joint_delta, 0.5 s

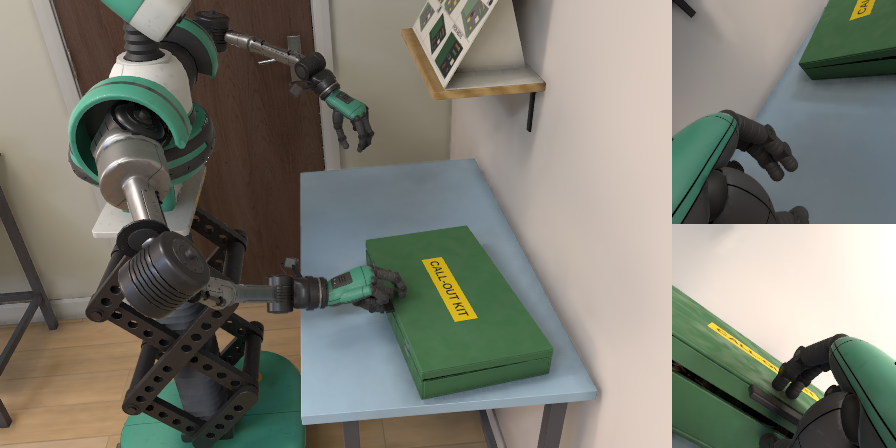R joints 55 70 -107 116 -58 -58 130, 455 -236 62, 69 8 -72, 72 9 69, 38, tips 15 22 124, 24 74 125, 7 76 126, -10 40 66, -22 39 60. L joints 40 86 -49 128 72 -40 11, 424 236 178, 8 -5 -100, -82 56 -9, 30, tips 15 -24 125, 24 -69 125, 6 -69 126, -10 -40 66, -21 -39 60. Torso joints 297. Base. Camera 363 -1170 855, 0 84 -54, 100 -4 -7

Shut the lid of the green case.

R493485499474503516512484t500500500i500495499m500490499r500500501l500500500 L501496501497501496498499t500500500i500500500m500500500r500500499l500500500 B500500500
